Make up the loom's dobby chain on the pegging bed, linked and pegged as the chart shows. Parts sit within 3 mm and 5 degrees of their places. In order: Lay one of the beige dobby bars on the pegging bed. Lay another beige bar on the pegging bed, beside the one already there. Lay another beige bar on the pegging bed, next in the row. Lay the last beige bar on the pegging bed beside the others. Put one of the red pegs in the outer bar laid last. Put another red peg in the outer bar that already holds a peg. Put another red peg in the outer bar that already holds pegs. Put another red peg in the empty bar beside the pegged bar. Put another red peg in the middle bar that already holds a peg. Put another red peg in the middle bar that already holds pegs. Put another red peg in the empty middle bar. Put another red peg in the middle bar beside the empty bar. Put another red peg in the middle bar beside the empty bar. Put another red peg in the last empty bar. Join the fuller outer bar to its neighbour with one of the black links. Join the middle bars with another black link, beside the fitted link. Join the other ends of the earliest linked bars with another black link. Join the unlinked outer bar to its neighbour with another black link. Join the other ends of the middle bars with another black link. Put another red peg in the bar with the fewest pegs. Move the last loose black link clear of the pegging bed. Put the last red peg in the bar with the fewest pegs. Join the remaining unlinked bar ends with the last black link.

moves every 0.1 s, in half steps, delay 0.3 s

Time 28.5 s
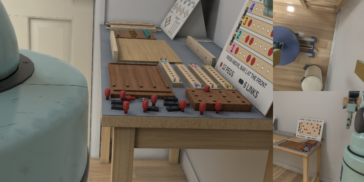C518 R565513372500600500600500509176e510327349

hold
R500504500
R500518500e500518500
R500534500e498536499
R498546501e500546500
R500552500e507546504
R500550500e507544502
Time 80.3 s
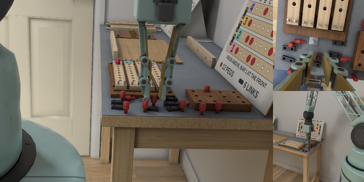C518 R515571468500600500600500509024e497378427

hold
hold
R500498500500500500476
hold
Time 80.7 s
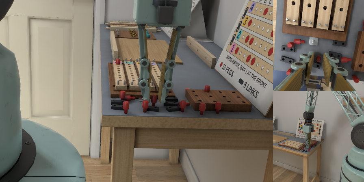C518 R515572468500600500600500509024e497378427

R500500500
hold
hold
hold
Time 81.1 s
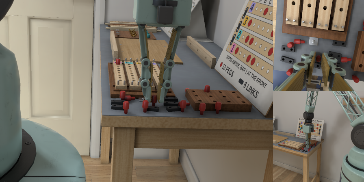C518 R515572468500600500600500509013e497378427

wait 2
R500486500
R500472500
R500456500
R497452505
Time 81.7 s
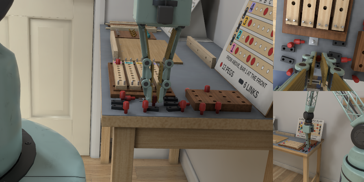C518 R515571468500600500600500509013e497377426

R488460524
R480474547
R470486571
R462490586
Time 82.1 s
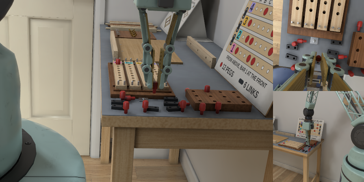C518 R514561470500600501600500509013e493371420

R460496593
R460500593
R460502593
R460502593
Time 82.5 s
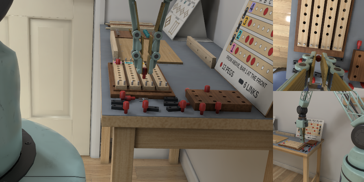C518 R507558487501600498600499509013e486375427

R460502593
R461504590
R468506576
R475508559
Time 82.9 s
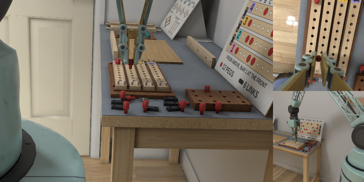C518 R498559508501600498600500508013e480382437

R486506531
hold
hold
R502500499
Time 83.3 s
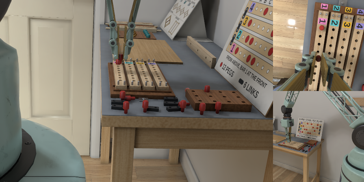C518 R492560521501600498600500509013e477388444

R501502502
R501518502
R499532502
R499532502
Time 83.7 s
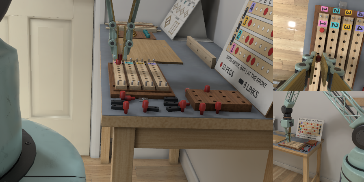C518 R492560521500600500600500509013e477388443

R499520498
R499514498
R500516500
R500512500
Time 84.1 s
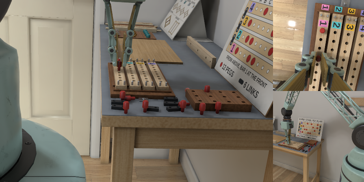C518 R492566521500600499600500509013e477391446

hold
hold
R500502500500500500511
hold
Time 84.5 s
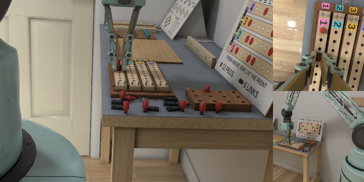C518 R492568521500600500600500509013e478392447

hold
hold
hold
hold
